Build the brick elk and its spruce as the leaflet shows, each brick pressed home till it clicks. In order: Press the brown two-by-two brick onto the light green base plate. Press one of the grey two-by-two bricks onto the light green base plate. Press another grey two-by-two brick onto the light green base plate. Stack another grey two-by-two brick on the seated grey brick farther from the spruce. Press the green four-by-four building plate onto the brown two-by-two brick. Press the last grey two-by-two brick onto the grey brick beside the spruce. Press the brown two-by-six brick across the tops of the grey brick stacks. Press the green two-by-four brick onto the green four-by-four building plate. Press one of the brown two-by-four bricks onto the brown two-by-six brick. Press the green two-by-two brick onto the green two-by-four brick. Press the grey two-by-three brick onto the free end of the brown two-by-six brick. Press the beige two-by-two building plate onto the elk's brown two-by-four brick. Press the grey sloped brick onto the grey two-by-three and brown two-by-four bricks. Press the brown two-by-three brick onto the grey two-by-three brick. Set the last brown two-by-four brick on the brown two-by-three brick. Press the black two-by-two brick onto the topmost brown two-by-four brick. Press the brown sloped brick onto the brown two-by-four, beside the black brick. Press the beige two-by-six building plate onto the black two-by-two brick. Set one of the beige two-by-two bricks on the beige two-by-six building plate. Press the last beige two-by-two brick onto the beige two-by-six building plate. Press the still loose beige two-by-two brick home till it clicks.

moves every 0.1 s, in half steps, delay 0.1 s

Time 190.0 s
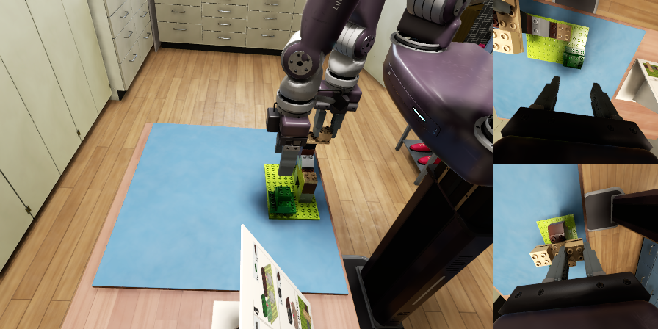C543 R557615397500600500600500500030e565488402 L527612366500600500501500400060e553490356

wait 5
R502500502
hold
hold
R504500502500500500510e512502507 Le498500500
hold
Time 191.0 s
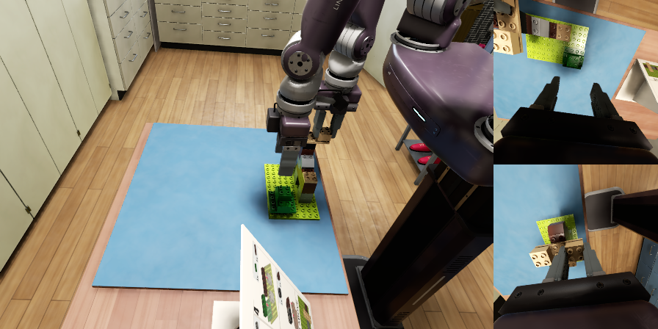C543 R557616397500600500600500500031e566489402 L527612366500600500501500400060e552490356

hold
R502498500
R502496500
R502488500
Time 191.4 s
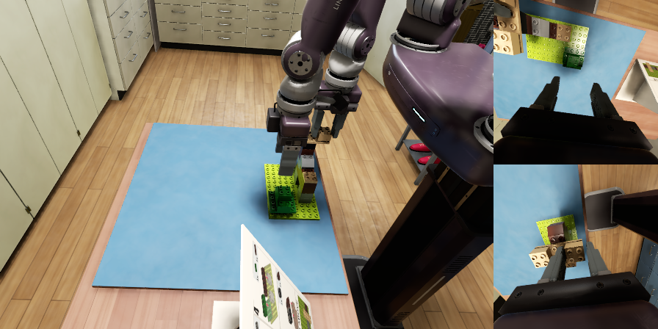C543 R557616397500600500600500500040e566489403 L527612366500600500501500400060e552490356

R502480500
R502476500
R498480500500500500514e519486513 Le498500500
R480488501502500500500
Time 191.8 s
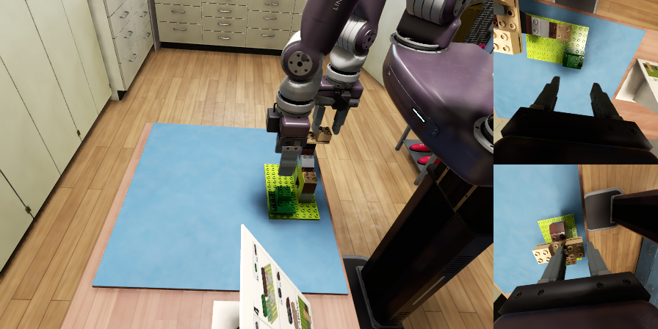C543 R557612397500600500600500500043e570485405 L527612366500600500501500400060e552489356

R462494500
R464496500502500500500
R474498499
R490502500
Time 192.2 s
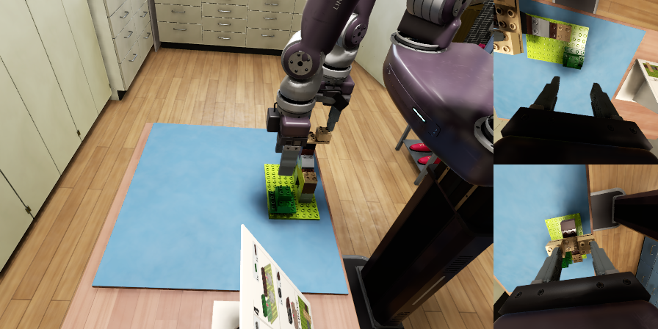C543 R550611397501600501600499500054e567486406 L527612366500600500501500400060e552490356

R500508500
R504524498500500504500
R502538496
R502538498500500500500
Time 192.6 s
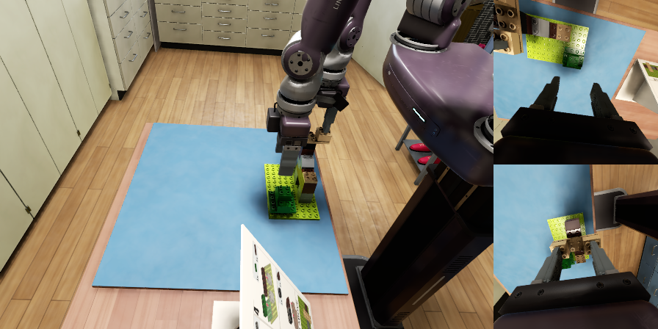C543 R549613397499600501600501500054e566488405 L527612366500600500501500400060e552489356

R500532498500500496500
R500518500
R502502500500500500500
R502490500
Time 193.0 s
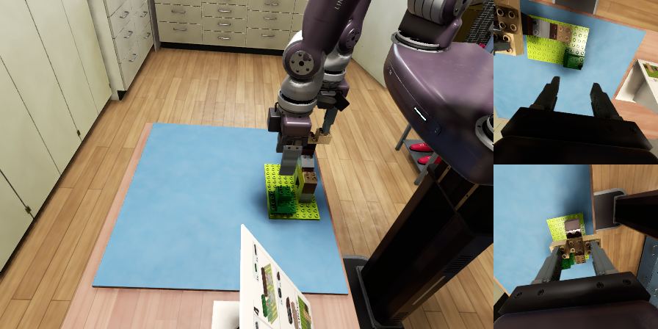C543 R549613397500600501600500500054e566488405 L527612366500600500501500400060e552490356

R502484500
R504486502
hold
hold
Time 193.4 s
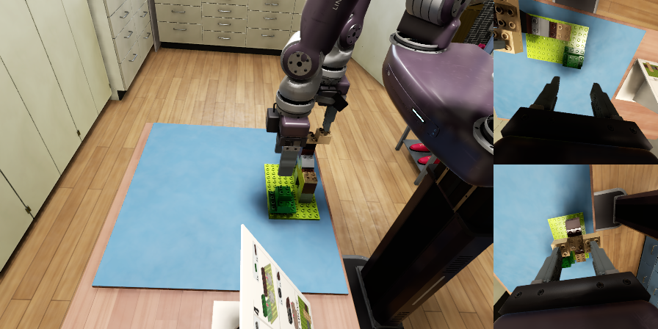C543 R549611397500600501600500500054e567486406 L527612366500600500501500400060e552489356

hold
hold
hold
R503492516500500500526
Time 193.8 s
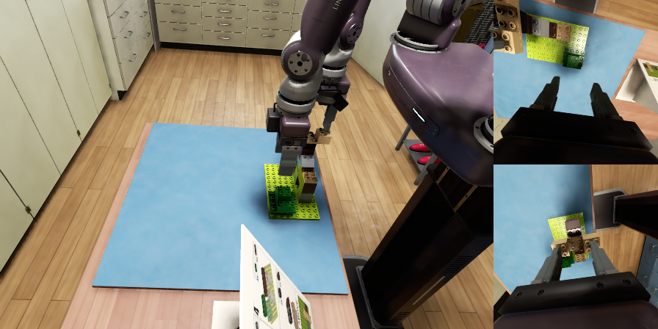C543 R549610397500600501600500500054e567486406 L527612366500600500501500400060e552489356

R504486536
R503480562
R502476582
R502474590
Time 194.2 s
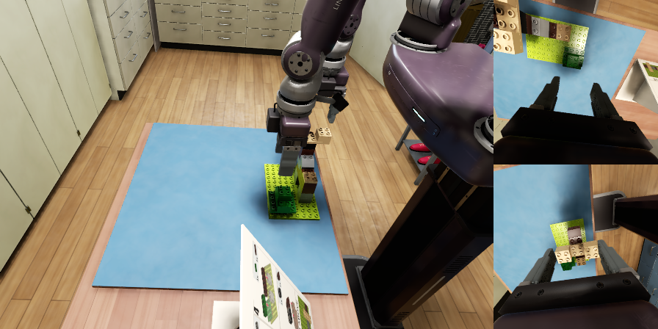C543 R549607407500600500600500500080e568482415 L527612366500600500501500400060e552489356

R502472590e511476559
R502474580e512478553
R503478566504500500500e510482541 Le498500502
R502486544
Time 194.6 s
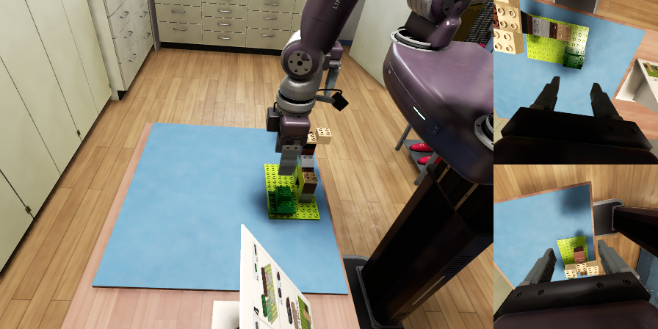C543 R550602425500600500600500500080e571477427 L527612366500600500501500400060e552489357

R503492524
hold
hold
R502498500
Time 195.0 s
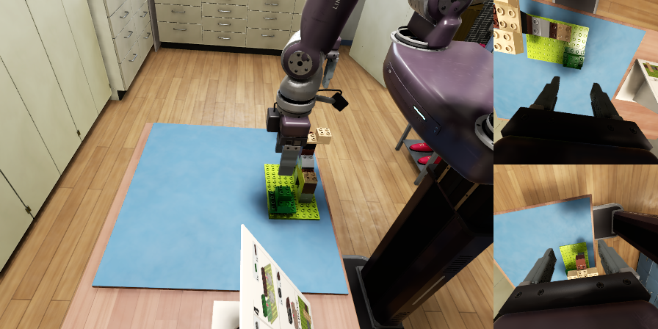C543 R550600430500600501600500500080e571476429 L527612366500600500501500400060e552489357

hold
hold
hold
hold
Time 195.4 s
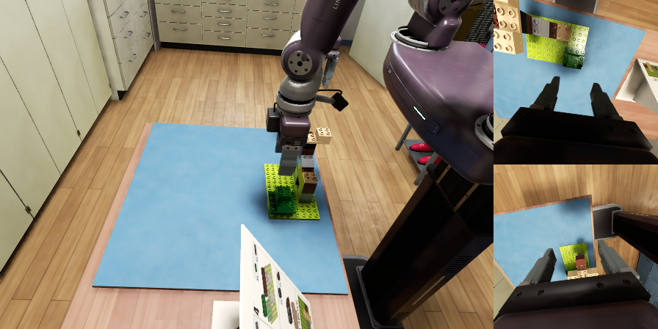C543 R550600430500600501600500500080e572476429 L527612366500600500501500400060e552489357

hold
hold
hold
hold
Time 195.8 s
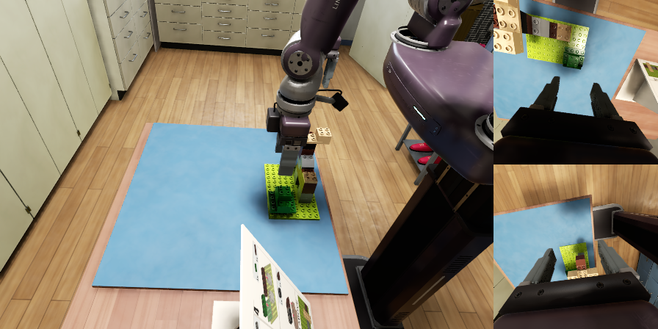C543 R550600430500600501600500500080e572476429 L527612366500600500501500400060e552489357

done
